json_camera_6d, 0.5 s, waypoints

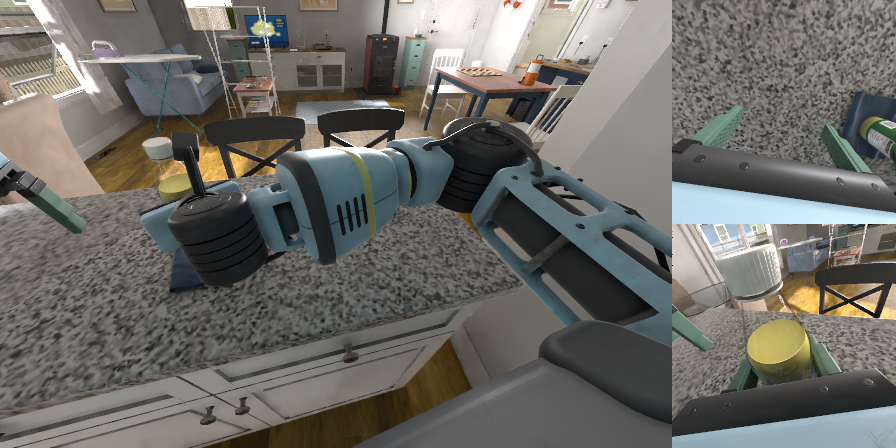R -245 -39 367, -65 -25 72, 73 -47 50, 59. L -438 13 312, -3 66 75, 95 -22 23, 110. Camera 1253, 0 -73 -69
{"right": {"position": [-0.245, -0.039, 0.367], "rotation": [-0.214, -0.846, -0.489, 0.730, -0.471, 0.495], "gripper": 0.059}, "left": {"position": [-0.438, 0.013, 0.312], "rotation": [-0.313, -0.723, 0.616, 0.949, -0.219, 0.226], "gripper": 0.110}}

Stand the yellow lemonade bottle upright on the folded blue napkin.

{"right": {"position": [-0.245, -0.039, 0.367], "rotation": [-0.221, -0.844, -0.489, 0.730, -0.475, 0.491], "gripper": 0.100}, "left": {"position": [-0.438, 0.013, 0.312], "rotation": [-0.313, -0.723, 0.615, 0.949, -0.219, 0.226], "gripper": 0.110}}
